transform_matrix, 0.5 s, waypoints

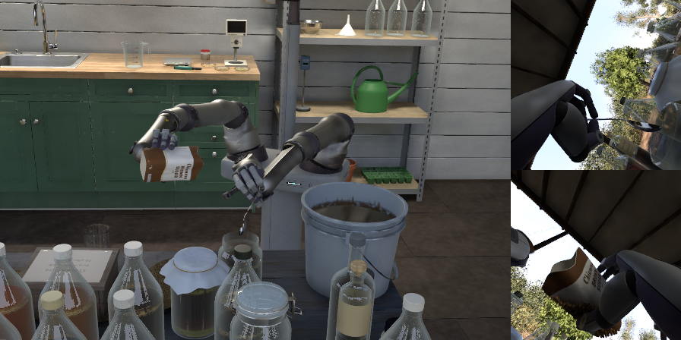R 852 -83 318, 92 38 -11, 4 17 98, 78, tips 18 1 137, 27 97 139, 5 93 138, -16 96 134. L 896 188 263, 67 66 -35, -61 21 -77, 0, tips 18 -41 112, 24 -58 113, 5 -36 100, -11 -28 77. Camera 2185 616 856, -89 -30 -35, -33 94 3
right matrix: -0.394 0.042 0.918 0.852 0.909 0.170 0.382 -0.083 -0.140 0.984 -0.105 0.318; gripper: 0.078; thumb: 0.018 0.001 0.137; index: 0.027 0.097 0.139; middle: 0.005 0.093 0.138; ring: -0.016 0.096 0.134
left matrix: 0.429 -0.608 0.669 0.896 -0.724 0.212 0.657 0.188 -0.541 -0.765 -0.349 0.263; gripper: 0.000; thumb: 0.018 -0.041 0.112; index: 0.024 -0.058 0.113; middle: 0.005 -0.036 0.100; ring: -0.011 -0.028 0.077

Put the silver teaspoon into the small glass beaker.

right matrix: -0.391 0.048 0.919 0.852 0.910 0.169 0.378 -0.083 -0.137 0.984 -0.110 0.318; gripper: 0.062; thumb: 0.018 0.018 0.137; index: 0.027 0.094 0.139; middle: 0.005 0.085 0.137; ring: -0.016 0.095 0.134
left matrix: 0.433 -0.605 0.668 0.895 -0.726 0.204 0.656 0.188 -0.534 -0.769 -0.351 0.263; thumb: 0.018 -0.041 0.111; index: 0.024 -0.056 0.112; middle: 0.005 -0.037 0.102; ring: -0.011 -0.028 0.078
